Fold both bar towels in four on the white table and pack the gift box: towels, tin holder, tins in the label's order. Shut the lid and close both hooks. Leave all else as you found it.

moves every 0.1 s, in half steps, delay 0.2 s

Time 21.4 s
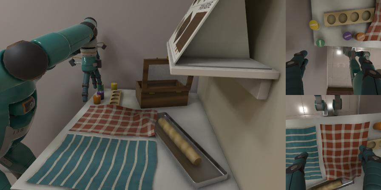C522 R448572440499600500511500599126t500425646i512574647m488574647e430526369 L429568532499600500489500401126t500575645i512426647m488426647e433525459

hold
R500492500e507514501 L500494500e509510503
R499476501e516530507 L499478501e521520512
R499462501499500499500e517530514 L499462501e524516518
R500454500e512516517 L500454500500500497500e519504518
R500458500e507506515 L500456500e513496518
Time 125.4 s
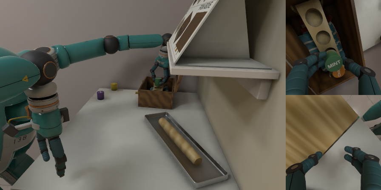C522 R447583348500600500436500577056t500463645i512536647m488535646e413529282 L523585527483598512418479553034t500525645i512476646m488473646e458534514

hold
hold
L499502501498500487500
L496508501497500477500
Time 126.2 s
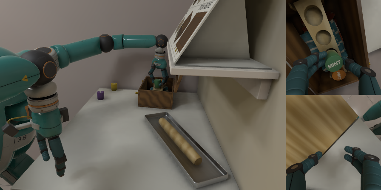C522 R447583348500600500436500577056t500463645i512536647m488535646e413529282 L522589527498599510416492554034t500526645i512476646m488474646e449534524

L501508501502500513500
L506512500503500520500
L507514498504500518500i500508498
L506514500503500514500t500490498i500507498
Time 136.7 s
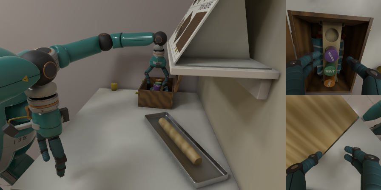C522 R447584348500600500436500577056t500463645i512536647m488535646e413529282 L515580516497600508401496513071t500544645i512457646m488457646e446531526

L402498561504496496500
L399504561503496497500
L402506561503496497500
L402512561
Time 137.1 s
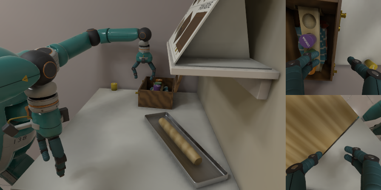C522 R447583348500600500436500577056t500463645i512536647m488535646e413529282 L494579529500599511401499510072t500545645i512456646m488457646e424526538

L403518559501498499500e394480520
L405526561e398486513
L409530559e402488505
L409532559e409488498
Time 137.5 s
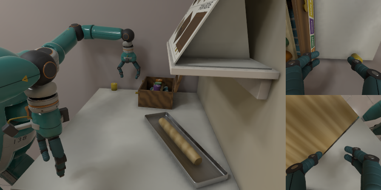C522 R447583348500600500436500577056t500463645i512536647m488535646e413529282 L473584542502599513400500509072t500545645i512456646m488457646e401521543

L414528553
L435522540
L461514526
L480508514
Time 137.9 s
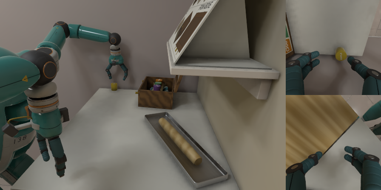C522 R447583348500600500436500577056t500463645i512536647m488535646e413529282 L458589551501599512400500509072t500545645i512456646m488457646e383519542

L490504507
hold
hold
hold
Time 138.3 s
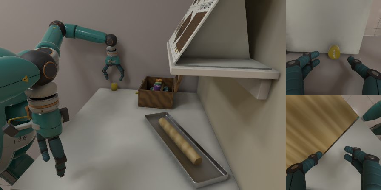C522 R447583348500600500436500577056t500463645i512536647m488535646e413529282 L455590553501599512400500509072t500545645i512456646m488457646e381519541

L499516501t500491500i500509500m500509500
L496534504t500487500i500512500m500512500
L496546504i500512500m500512500
L499548501t500488500i500512500m500512500
L500538500t500489500i500511500m500512500
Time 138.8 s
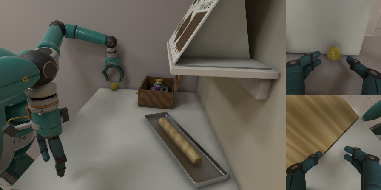C522 R447583348500600500436500577056t500463645i512536647m488535646e413529282 L454595554501599512400500509055t500536645i512464646m488465647e382519541

L500522500t500492500i500507500m500507500
L500510500t500496499i500503500m500503499e500508503
Lt500492498i500505499m500507498
Lt500486495i500510497m500512496
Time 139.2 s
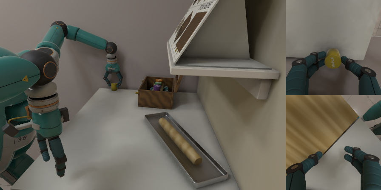C522 R447583348500600500436500577056t500463645i512536647m488535646e413529282 L454602554501599513400500510035t500526645i512475646m488474647e383519542

Lt500486495
Lt500487496i500509498m500512497
Lt500490498i500507499m500510498
L500494500
L500472500
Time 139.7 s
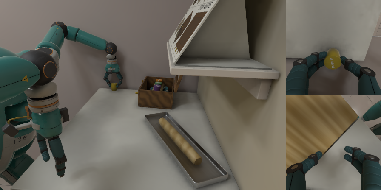C522 R447583348500600500436500577056t500463645i512536647m488535646e413529282 L454602554501599512400500510033t500525645i512476646m488475646e383520542

L501448499
L513432490
L527430478t500489497i500507498
L552442456t500487495i500508497m500512497
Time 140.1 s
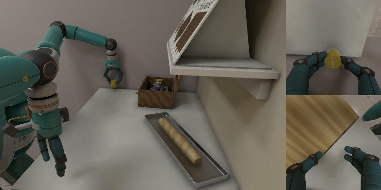C522 R447583348500600500436500577056t500463645i512536647m488535646e413529282 L456591552501599512400500509033t500525645i512476646m488475646e382519541

L573458437500502500500t500485495i500510497m500513497
L583466427499504501500
L584468428m500514496
L584468428500504500500
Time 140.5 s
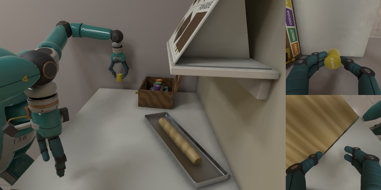C522 R447583348500600500436500577056t500463645i512536647m488535646e413529282 L472581539501599512401500511032t500525645i512476646m488475647e395519543

L584470428
L584474425
L584482425500502500500
L583494430
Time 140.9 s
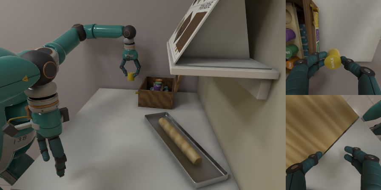C522 R447583348500600500436500577056t500463645i512536647m488535646e413529282 L490575523501599512401500512032t500525645i512477646m488475646e416524541

L580500433e591518461
L578504434e584510454
L577506433500502497500t500490497i500506498m500510497
L573516437
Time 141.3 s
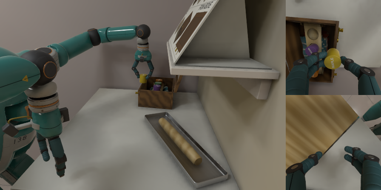C522 R447584348500600500436500577056t500463645i512536647m488535646e413529282 L508575509501599512401499513032t500525645i512476646m488475646e437528532

L564526445500502500500
L539534466i500507498
L514536489
L500526500
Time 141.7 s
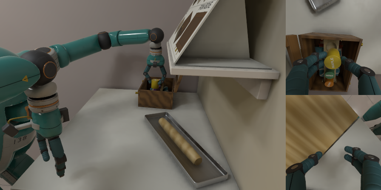C522 R447584348500600500436500577056t500463645i512536647m488535646e413529282 L519581499501599512401499514033t500525645i512476646m488475646e450531522

L500514500
L500506500
hold
hold
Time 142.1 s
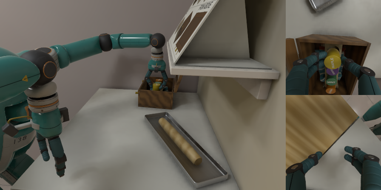C522 R447583348500600500436500577056t500463645i512536647m488535646e413529282 L519584499501599512401500514033t500525645i512476646m488475646e450533523

hold
L494504500498500487500
L492510500497500477500
L490512502495500479500
L494512500496500487500
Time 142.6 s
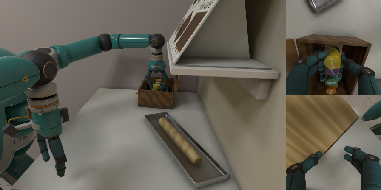C522 R447583348500600500436500577056t500463645i512536647m488535646e413529282 L518585499510599511401508514033t500525645i512476646m488475646e446532526

L494510500
L494508500500500503500
L501508499502500513500
L507510498503500520500
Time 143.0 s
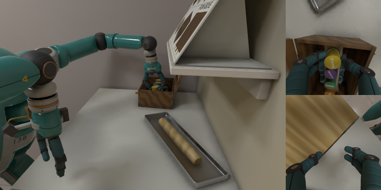C522 R447583348500600500436500577056t500463645i512536647m488535646e413529282 L517587500515598510402514514033t500525645i512476646m488475646e443532529

L508514500504500518500t500488496i500508498m500511497
L506514500502500513500t500490497i500507498
L503508500502500507500
hold
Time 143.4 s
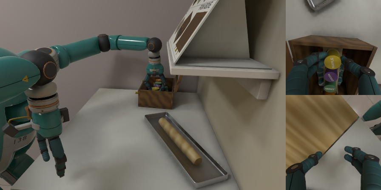C522 R447584348500600500436500577056t500463645i512536647m488535646e413529282 L518590499503599512401502514033t500525645i512476646m488474646e449535524

Lm500510498
hold
Lt500492498i500505499m500507499
L500500500t500497500i500502500m500503500
Lt500501500i500499500m500499500
L500498500t500502500i500498500m500498500
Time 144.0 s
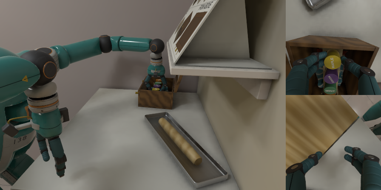C522 R447583348500600500436500577056t500463645i512536647m488535646e413529282 L518590499502599512401500514034t500526646i512475646m488474647e450535523

L500496500t500503500i500497500m500497500
L501492501t500504500i500496500m500496500
L501484501t500511500i500489500m500490500
L500462500t500511500
L504440501499500496500i500491500
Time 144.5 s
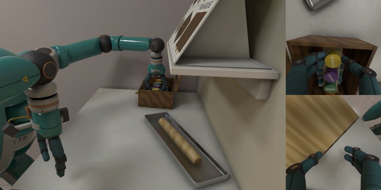C522 R447583348500600500436500577056t500463645i512536647m488535646e413529282 L518587499501599512401500514048t500533646i512469646m488467647e450534523

L520418514494500483500e486470506
L533406529491502472500e475466514
L541402538488502463500
L547404540487502459500
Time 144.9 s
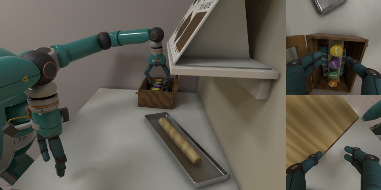C522 R447583348500600500436500577056t500463645i512536647m488535646e413529282 L522572502513599508402511515060t500539645i512462646m488463647e447529525

L550404540485502458500
L553402540485504455500
L553406540485504455500
L558416537485502458500
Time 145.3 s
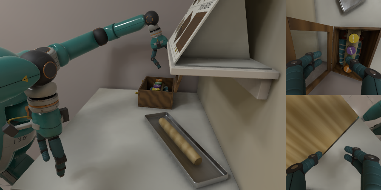C522 R447583348500600500436500577056t500463645i512536647m488535646e413529282 L534551511542590497411542514060t500539645i512462646m488462647e441525528

L568448522491500466500
L575486503495500476500
L564518495497500486500
L542536494497500492500e513512493
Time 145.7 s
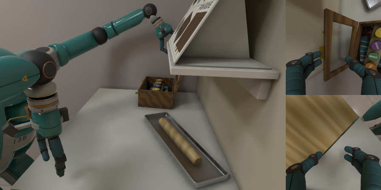C522 R447583348500600500436500577056t500463645i512536647m488535646e413529282 L550540515564576490425565511060t500539645i512462646m488462647e444526526

L520538497e500508503
L506534500
L500524500
L500512500
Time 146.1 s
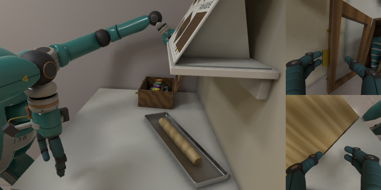C522 R447583348500600500436500577056t500463645i512536647m488535646e413529282 L554547515566574490426567511060t500539645i512462646m488462647e445528526

L499504499
hold
hold
hold
R510498515503500497500t500508500i500492500m500492500 L486494503503500503500t500492500i500508500m500509500
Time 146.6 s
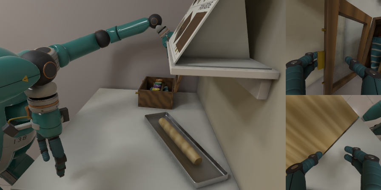C522 R447583348500600500436500577056t500463645i512536647m488535646e413529282 L554548515566574490426567511060t500539645i512462646m488462647e445528526

R522494535506500494500t500512500i500488500m500488500 L473486505503500506500t500488500i500512500m500512500
R535490556508498491500t500512500i500488500m500488500 L468482505502500507500t500488500i500512500m500512500
R543488570510498487500t500512500i500488500m500488500 L468484505500500508500t500488500i500512500m500513500
R550488580511500486500t500512500i500488500m500488500 L466484506500500508500t500489500i500512500m500512500
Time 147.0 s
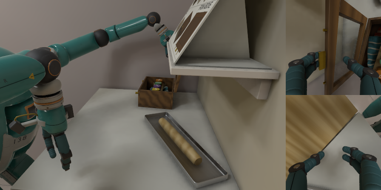C522 R453582357505600504436500577034t500474645i512525647m488525647e418530285 L548545516563577491424564511039t500528646i512472646m488472647e443527528

R551486583514500486500t500512500i500488500m500488500 L466486506502500507500t500496499i500503500m500504499
R551486583514498486500t500503499i500497499m500497499e551500547 L466488506502500507500t500490497i500507498m500508497
R552486584513498484500t500510496i500492497m500492497e550498552 L465488505502502510500t500485494i500511496m500512495
R553488583513500484500t500501500i500498500m500499500e546502550 L463490506502502510500t500484494i500513496m500513496
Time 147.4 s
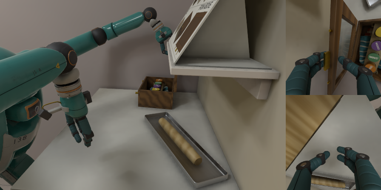C522 R462580373514598513435499576013t500485645i512515647m488514647e431531295 L542543517559580491421560512024t500520645i512479646m488480646e439525530

R553488583513500484500t500509497i500492498m500493498e545504555 L465494508503500508500t500489496
R551486583513498484500t500513494i500489496m500489496e539502552 L466494506502500507500t500491497i500507498
R551488583514498486500t500500502i500499501m500499501 L463492506500500506500t500492498i500505499m500507498
R552486581515498484500t500499501i500500501m500500501 L460496506t500494499i500503500m500505499
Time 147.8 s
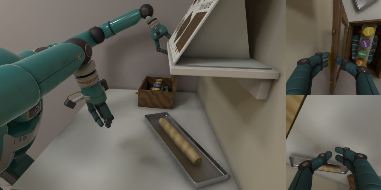C522 R476576394525594522435499576000t500495641i512506644m488506643e441531307 L533542518553584492417554513010t500513643i512486645m488486645e436524532

R551492583514500483500t500499502i500500501m500500501 L458506506500500500500t500497500m500504500
R552492584514500483500t500496502i500503501m500503501 L451516508498500490500t500500501i500500501m500501501
R552492584514498483500 L439524508496500482500t500501501
R551494583514498483500e522508555 L434536511495500479500i500499501
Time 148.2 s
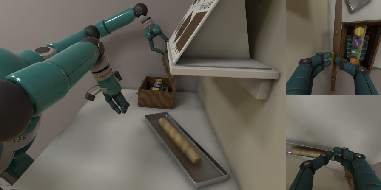C522 R486575410534589531434499575000t500492644i512508645m488508645e448533320 L525543519556583492418556513005t500510643i512488645m488489645e425523537

R551496583515498481500 L438544509494500480500t500502501e387490524
R553498583517500483500m500501501 L442552508496500482500t500503501m500499501
R555500584517500483500 L449556506497500483500t500502501i500499501
R553500583515498481500 L453560508497500486500t500506501i500496501m500494501
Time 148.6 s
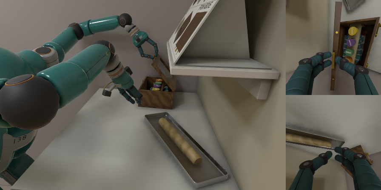C522 R497573428544580541433499575005t500489645i512511646m488511646e452536333 L512551521568573490428569511008t500512644i512487646m488488646e401521543

R552500581517498480500 L458562506497500486500t500506501i500496501
R553500583517498480500 L465566505497500486500t500506501
R553502583515500481500 L472568503497500489500t500504501
R553502583517500483500 L479564505497500492500
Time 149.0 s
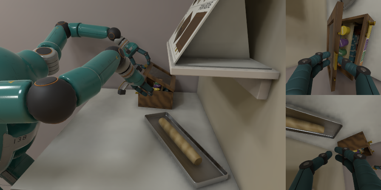C522 R509573447554568550432499574006t500488645i512511646m488511647e455541347 L503565522576565489436576510019t500519646i512484647m488483647e386519542

R553502583517498483500e497520572 L486556503t500501500e493502499
R550502577515498481500 L492548500500500497500e501506501
R545500569514500483500 L496542499t500499499
R533500552510500487500 L497538500499502499500t500498499
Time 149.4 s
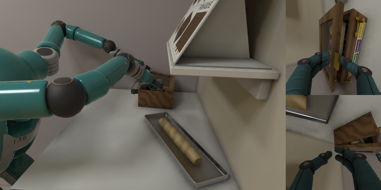C522 R520573465561555558431500573006t500488645i512511646m488511647e454546363 L500577523578561489440579509022t500522646i512483647m488483647e384519542

R523500534508500491500 L497532500t500497499
R513500515504500496500 L497520500
R504500504
Lt500499500
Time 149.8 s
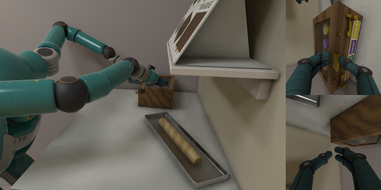C522 R526573473564547560431500573006t500488645i512511646m488511647e452548372 L499584523579560488440580509020t500519645i512483647m488483647e385519542

hold
R501500504 L496500501t500504500i500495500m500495500
R503504523 L480502509500498500500t500513500i500487500m500487500
R503508545500502500500 L466506520500496500500t500521500i500479500m500479500
R504514557500504500500 L479510544500492500500t500526500i500475500m500475500
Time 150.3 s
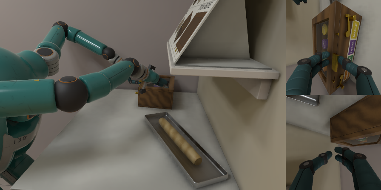C522 R526573474564547560431500573006t500488645i512511646m488511647e451548375 L498584523579560488440580509023t500520645i512481647m488481647e384519542

R505518555 L505514569500484500500t500519500i500480500m500481500
R506524534 L522518586500480500500e517512508
R502528513 L529518593500478500500
R500532500 L535516587500480500500
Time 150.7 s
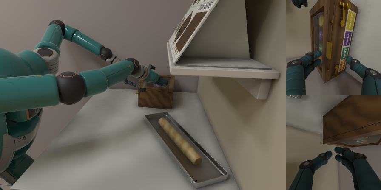C522 R527577486565547559432500574006t500488645i512511646m488511647e445549390 L496587537580560496440580503075t500547646i512455647m488455647e383519542

R500528500 L538510570500482500500
R501526499i500501501 L539498541m500499500
L537486511
R503526494497502503500 L524478498
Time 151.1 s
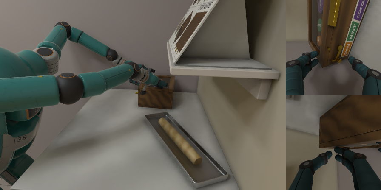C522 R526579486565546560432500573005t500488645i512509645m488511647e444551391 L504589552580560506440580495077t500548645i512453647m488454647e391520543

Ri500504503 L510472498e492504500
L504468499
Ri500504503 L503468497t500497500
Ri500505503 L501470493
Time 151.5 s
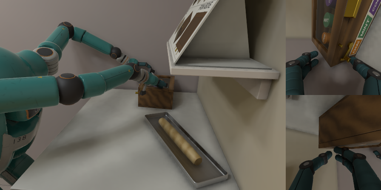C522 R526579486566545560432500574005t500488645i512509645m488511647e445551390 L506583551580560506440580495080t500551645i512453647m488453647e391520543

Ri500505504 L501474487t500496500
R503526497i500506504 L501476484t500495500
R504526499 L500480480
Ri500507504 L500488480500500500500t500494501
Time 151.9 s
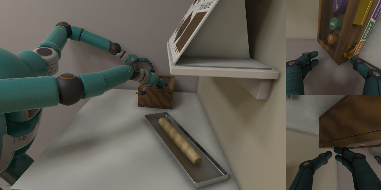C522 R526579486566545560432500574005t500488645i512509646m488511647e445551390 L506578549580560506440580495081t500551645i512453647m488453647e389519542

R506526500i500508504 L501496484
Ri500509504 L504500487t500495500
L504500487
Ri500511505 L506500489
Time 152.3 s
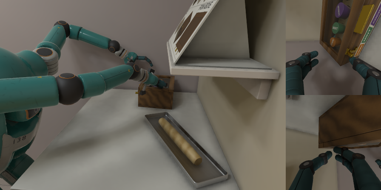C522 R526579487565546560432500574004t500488645i512507645m488511647e444551391 L505576547580560507440580496079t500549646i512453647m488453647e388519542

Ri500512505 Lt500494500
Ri500512505
Ri500512505
Ri500513505 L503500491t500493500
R501526496 L487502496
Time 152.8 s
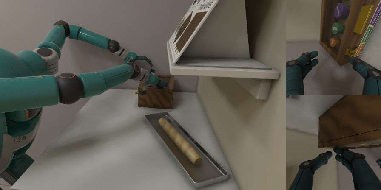C522 R527579486566546560432500574005t500488645i512509646m488511647e444551391 L505576547580560507440580497079t500550646i512453647m488453647e387518542

R500526494 L469506495497502500500e466500498
R500526494i500512504 L466516469497510500500
L472524440497518500500t500500499
L479530415499524501500t500504500
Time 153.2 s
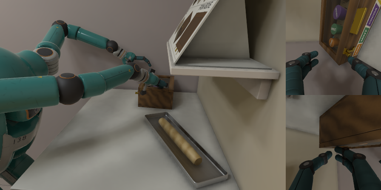C522 R527579486566545560433500574007t500488645i512512647m488511647e445551390 L500577543580560503440580498073t500543646i512453647m488453647e382518541

Ri500509503 L483530403499526501500t500505500
L485532398499528501500e504510504
Ri500508503 L486532397500528500500
L486530397500528500500
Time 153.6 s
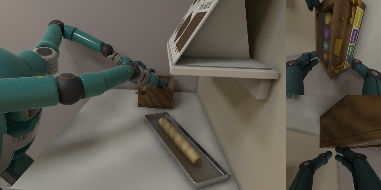C522 R527579486566545560433500574007t500488645i512513647m488511647e445551390 L495583523579560488441580509077t500547645i512453647m488453647e381519541

Ri500507503 L486528400499528501500
L496526410499526501500
L506520425500522500500
Ri500506502 L521504453
